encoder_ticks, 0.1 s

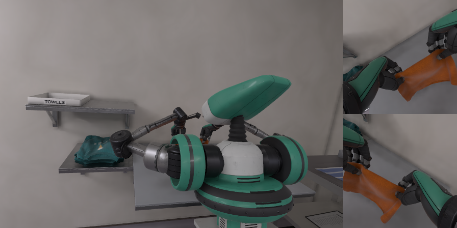R joints 96 45 -64 118 64 -87 69, 522 -62 988, 0 21 -98, 100 5 1, 3, tips 16 41 122, 19 59 125, 4 58 125, -12 53 120, -28 56 109. L joints 96 48 -64 120 65 -85 69, 518 74 989, 2 -20 -98, -100 6 -3, 3, tips 17 -42 123, 21 -61 125, 3 -59 125, -12 -53 120, -27 -56 109. Torso joints 162. Base. Camera -509 410 1354, 95 -24 -19, -22 -97 9
3143,2555,1320,3392,2779,1063,2838,3,16,41,122,19,59,125,4,58,125,-12,53,120,-28,56,109,3143,2589,1323,3417,2783,1076,2829,3,17,-42,123,21,-61,125,3,-59,125,-12,-53,120,-27,-56,109,162,0,0,2048

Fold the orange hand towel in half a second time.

3143,2555,1320,3392,2779,1063,2838,0,19,67,109,20,42,118,4,51,121,-12,52,120,-28,55,109,3143,2589,1323,3417,2784,1075,2829,0,20,-69,108,20,-42,118,4,-50,121,-12,-53,120,-27,-56,109,162,0,0,2048
